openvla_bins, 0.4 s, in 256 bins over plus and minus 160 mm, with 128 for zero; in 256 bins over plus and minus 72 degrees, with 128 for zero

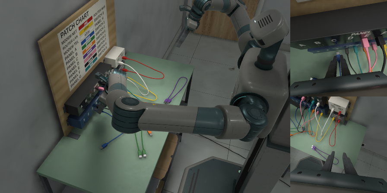R 189 -305 1525, -39 66 64, 9 -66 74, 34. L -226 67 1357, -41 57 71, 34 -63 70, 14. Base. Camera 1054, 2 -74 -67

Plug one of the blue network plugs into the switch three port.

128 128 128 128 128 128 67 127 132 131 128 128 128 0 128 128 128
